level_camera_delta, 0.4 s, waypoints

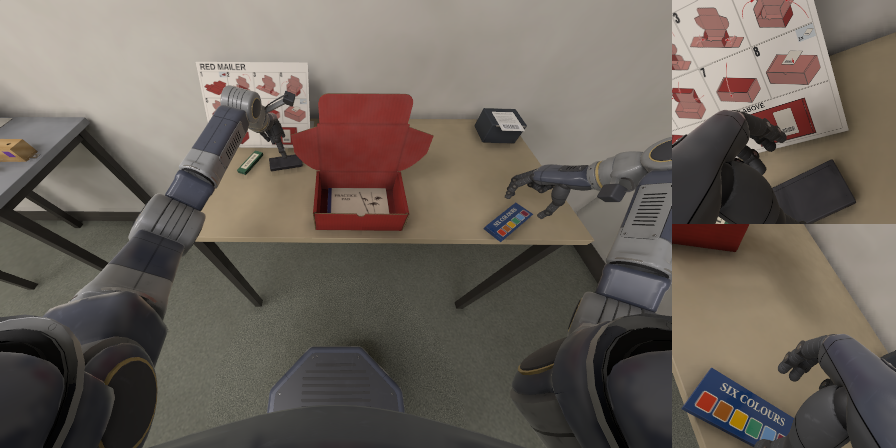R 490 472 392, 0 100 0, -58 0 82, 69, tips 15 5 124, 23 89 126, 6 89 126, -10 40 66, -21 39 60. L -173 479 643, 23 97 6, 23 0 -97, 90, tips 15 5 124, 22 -100 126, 5 -98 126, -13 -74 118, -26 -83 111. Base. Head 0 55. Camera 1318, 0 82 57, 100 0 0

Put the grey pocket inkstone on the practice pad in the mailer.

R500500500500500500499t500500500i500501499m500501500r500500499l500500499 L500500500500500500506t500507499i501495499m501492500r502534450l505545452 B500500500
